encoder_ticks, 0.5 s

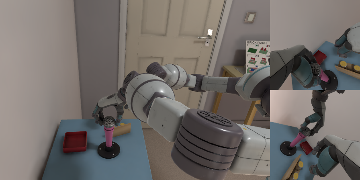R joints 72 55 -34 119 52 -62 9, 757 -231 166, 38 0 -92, 75 58 31, 39, tips 21 28 153, 33 88 155, 9 88 154. L joints 137 22 -108 98 69 -65 79, 795 -76 180, 0 -1 -100, -100 10 0, 48, tips 21 -24 153, 31 -91 155, 5 -92 154. Torso joints 412. Camera 648 693 781, 5 -87 -48, -99 -9 6
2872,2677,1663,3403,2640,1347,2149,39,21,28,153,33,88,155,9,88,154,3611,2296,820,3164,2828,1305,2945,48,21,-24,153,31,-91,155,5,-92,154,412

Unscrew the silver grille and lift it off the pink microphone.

2873,2677,1664,3404,2642,1346,2149,39,22,28,153,33,87,155,9,87,154,3614,2134,803,3000,2963,938,3475,34,23,-32,152,29,-85,154,6,-89,154,410
